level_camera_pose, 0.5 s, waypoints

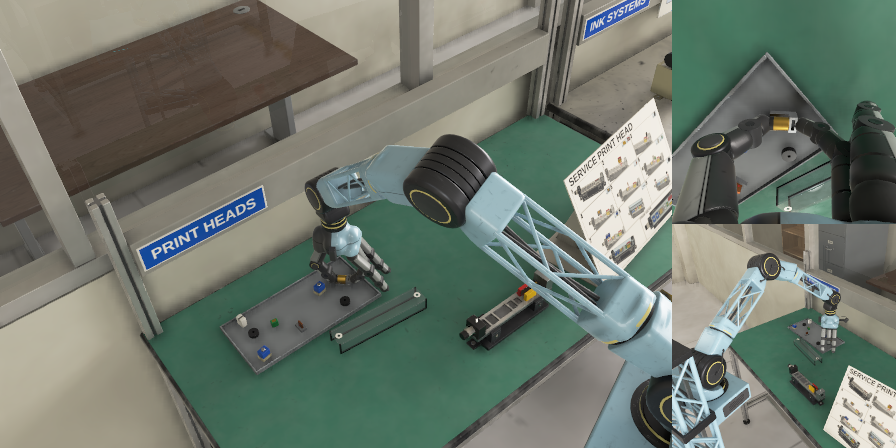R -87 1247 1149, 4 100 -1, 99 -4 -15, 31, tips 0 -29 175, 30 102 174, 0 25 177, -30 105 172. Base. Camera 1279, -6 68 73, 100 8 0
R478812537504600499599496485031t500500500i500500500m500500500r500500500 B500500500

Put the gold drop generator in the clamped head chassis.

R478810537504600499599496485016t500514496i500505497m500479493r500491504
